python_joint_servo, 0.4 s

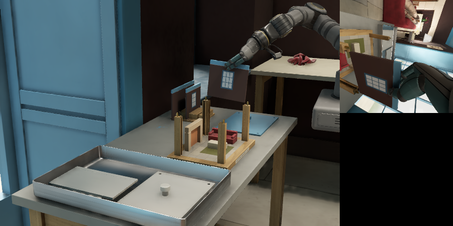R joints 50 68 104 132 -116 46 0, 442 251 267, 78 -1 -63, 1 100 0, 1, tips 12 31 104, 17 45 105, 4 45 106. Torso joints 559. Base. Camera 39 1675 538, 38 -88 -28, -92 -40 0
arm.servo_j([0.866, 1.184, 1.814, 2.302, -2.027, 0.795, 0.003])
arm.gripper.move(0.001)
arm.move_thumb(0.012, 0.031, 0.104)
arm.move_index(0.017, 0.045, 0.105)
arm.move_middle(0.004, 0.045, 0.106)
torso.move(0.559)
base.move(0.000, 0.000, 0.000)

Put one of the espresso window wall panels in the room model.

arm.servo_j([0.855, 1.187, 1.779, 2.314, -2.071, 0.797, 0.024])
arm.gripper.move(0.000)
arm.move_thumb(0.013, 0.042, 0.100)
arm.move_index(0.017, 0.038, 0.102)
arm.move_middle(0.004, 0.040, 0.103)
